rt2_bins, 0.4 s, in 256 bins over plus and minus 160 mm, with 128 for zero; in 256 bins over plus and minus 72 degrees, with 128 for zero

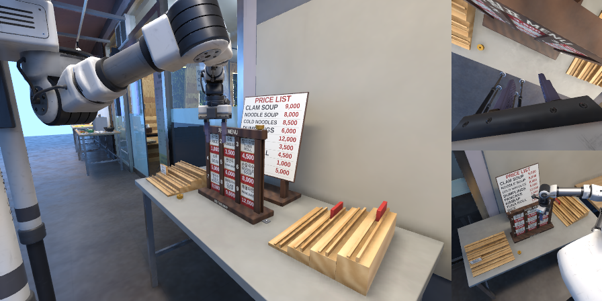R 663 3 290, 1 -1 -100, 61 -79 1, 48. Base. Camera 231 -630 391, 59 79 -18, 80 -60 -1

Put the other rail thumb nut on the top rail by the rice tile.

0 103 185 69 128 128 161 143 128 128 128
